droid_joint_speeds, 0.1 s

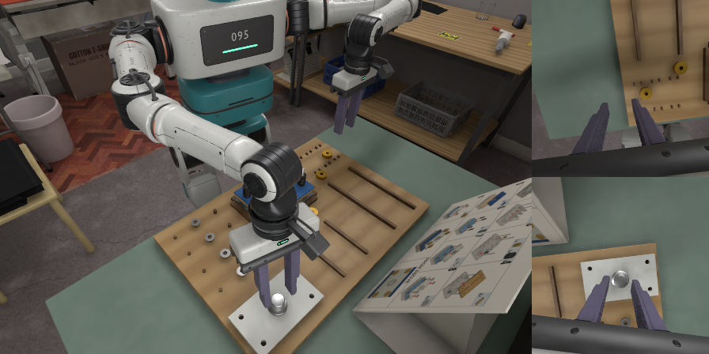R joints 94 14 -89 36 -92 86 -156, 677 -209 89, 14 0 -99, -5 -100 0, 39. L joints 105 56 -95 125 -79 91 -99, 359 212 103, 0 0 -100, 20 -98 0, 42. Torso joints 331. Base. Camera 890 -369 619, -62 38 -69, 51 86 1

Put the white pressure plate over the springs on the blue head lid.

[-0.08, -0.04, -0.01, -0.09, -0.02, -0.09, -0.05, 0.69, 0.00, 0.00, 0.00, 0.00, 0.00, 0.00, 0.00, 0.67, 0.000, 0.000, 0.000, 0.00]
